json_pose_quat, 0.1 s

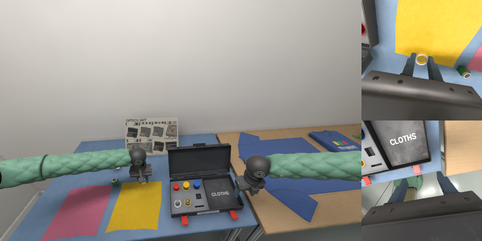R 503 -295 183, 0 0 -100, 13 -99 0, 70. L 604 230 111, 0 1 -100, -13 99 1, 29. Base. Camera 151 2 836, 83 2 -55, 2 -100 0
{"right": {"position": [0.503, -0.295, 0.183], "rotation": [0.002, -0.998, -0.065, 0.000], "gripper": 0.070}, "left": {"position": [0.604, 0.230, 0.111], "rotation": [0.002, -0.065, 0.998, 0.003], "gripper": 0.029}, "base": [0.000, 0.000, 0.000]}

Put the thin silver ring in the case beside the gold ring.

{"right": {"rotation": [0.003, -0.998, -0.065, 0.000]}, "left": {"position": [0.578, 0.188, 0.111], "rotation": [0.001, -0.065, 0.998, 0.002], "gripper": 0.018}}
